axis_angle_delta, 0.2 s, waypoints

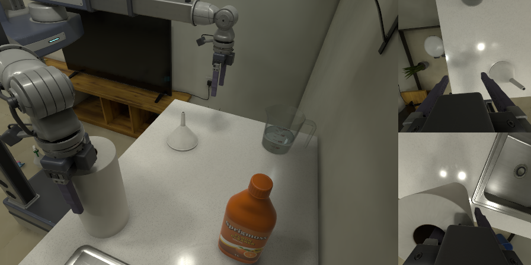R 691 -397 1062, 0 0 -100, 24 -97 0, 49. L 793 169 1062, 0 0 -100, 0 -100 0, 80. Camera 990 -594 1479, -25 74 -63, 93 36 6

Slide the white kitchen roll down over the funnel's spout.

right position: 0.0 0.0 0.0; gripper: 4.5
left position: 0.0 0.0 -0.1
